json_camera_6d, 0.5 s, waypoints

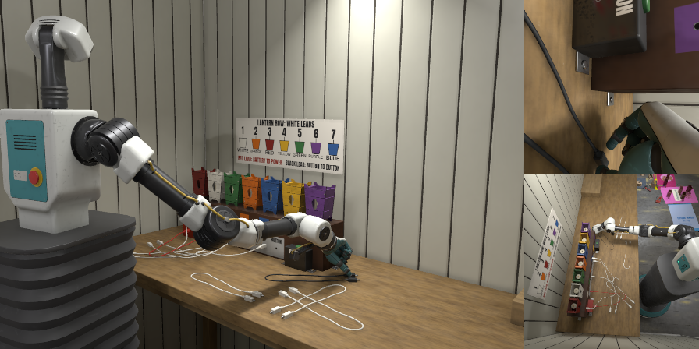R 272 307 1466, 64 77 8, 4 -14 99, 11, tips 15 28 124, 15 66 126, 7 43 74, -10 40 66, -21 39 59. Base. Camera 530, 0 -99 -14
{"arm": {"position": [0.272, 0.307, 1.466], "rotation": [-0.771, 0.626, 0.114, 0.036, -0.136, 0.990], "gripper": 0.011, "thumb": [0.015, 0.028, 0.124], "index": [0.015, 0.066, 0.126], "middle": [0.007, 0.043, 0.074], "ring": [-0.010, 0.040, 0.066], "little": [-0.021, 0.039, 0.059]}, "base": [0.000, 0.000, 0.000]}

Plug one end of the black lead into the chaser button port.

{"arm": {"position": [0.273, 0.313, 1.466], "rotation": [-0.767, 0.632, 0.110, 0.027, -0.139, 0.990], "gripper": 0.009, "thumb": [0.015, 0.030, 0.124], "index": [0.015, 0.063, 0.126], "middle": [0.006, 0.044, 0.074], "ring": [-0.010, 0.041, 0.066], "little": [-0.021, 0.039, 0.059]}, "base": [0.000, 0.000, -0.001]}
